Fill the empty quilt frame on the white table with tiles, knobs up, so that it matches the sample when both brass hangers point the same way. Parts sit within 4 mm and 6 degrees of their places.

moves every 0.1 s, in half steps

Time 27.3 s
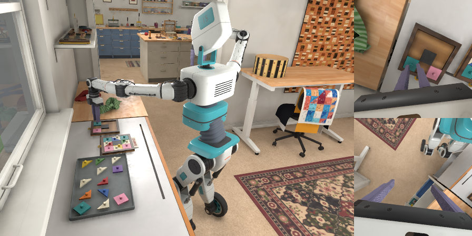C526 R545601705500600500431500428128e615545680 L375682607500600500575500434025e432607561

L527490440500488500500
L536494420501486498500
L542496409501486498500e505484372
L546498404501486498500
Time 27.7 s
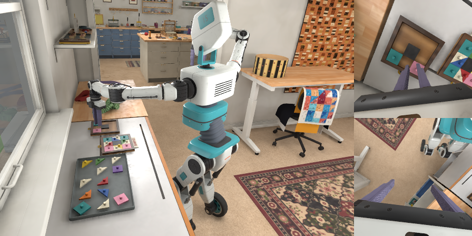C526 R544600705500600500431500428128e615545680 L383681590499600500581501442025e431604536

L547500402501486498500
L545502402501486498500
L545500402501486498500
L545500402499486497500
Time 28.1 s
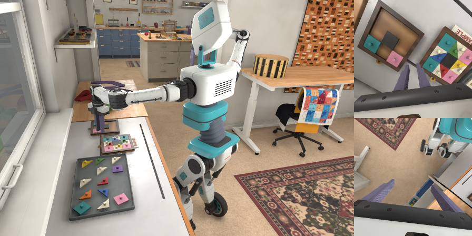C526 R545601705500600500431500428128e615545680 L393681568499600500587501451025e437602511

L544500403499486497500
L544500403499488497500
L545502402499488497500
L545502402501486498500
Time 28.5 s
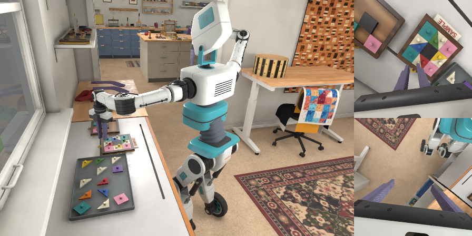C526 R545601705500600500431500428128e615545680 L402681547499600500591501459025e449600493

L544500403501486498500e568492431
L544500403499486497500e570494437
L546500406499486497500e575496442
L544498405501486498500
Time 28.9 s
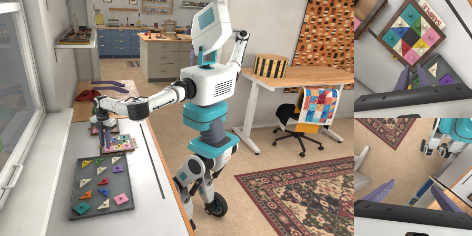C526 R544600705500600500431500428128e615545680 L411681529499600500595501468025e465599479

L544500403500486500500
L544500403498488499500
L544500403498488499500e579490470
L544500403499486497500e580494474
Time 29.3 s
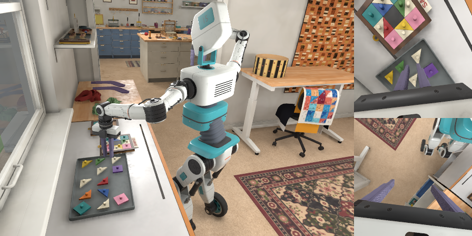C526 R545601705500600500431500428128e615545680 L422681505499600500598501479025e484596470

L544500403501486498500e575496481
L544500403500486500500e576494485
L544500403498486499500e574494489
L544500403498486499500e566492495
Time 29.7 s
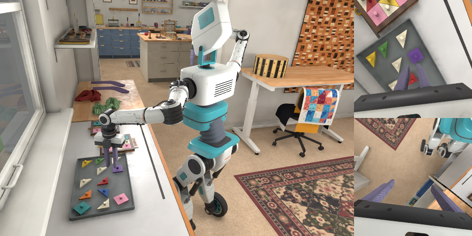C526 R545601705500600500431500428128e615545680 L431681484500600500599500489025e501595466

L544500403498486499500e558492498
L544500403500486500500e558496500
L544500403500486500500e551500502
L544502403498488499500e542502503
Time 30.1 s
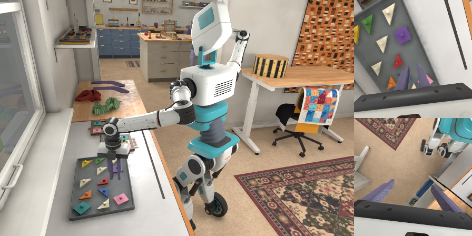C526 R545600705500600500431500428128e615545680 L441681463499600501600501500025e513594466

L543504407498488499500e531502503
L540506417498486499500e523506502
L533508429500486500500e515508501
L523510451500488500500e506506500
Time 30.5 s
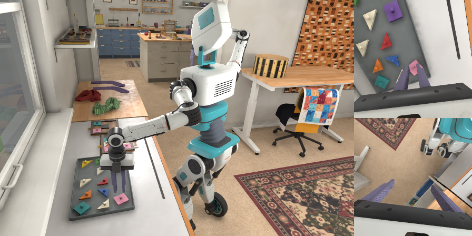C526 R545600704500600500431500428128e615545680 L449682446500600501600500510025e519596467

L513512471498492499500e500506500
L506508485498496499500e498504499
Le498500499
hold
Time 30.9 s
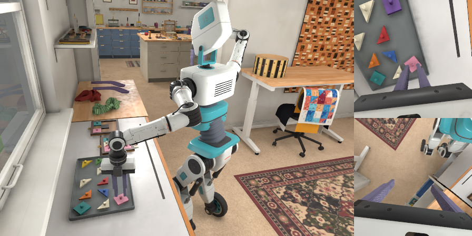C526 R545600705500600500431500428128e615545680 L450684443500600500599500512025e519596467

hold
hold
hold
L500512500
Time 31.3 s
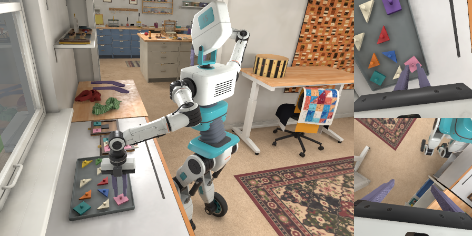C526 R545601705500600500431500428128e615545680 L450684443500600500599500512025e519596467

L499524502e492498499
L499524502e494494500
L500516500e494492500
L501508498
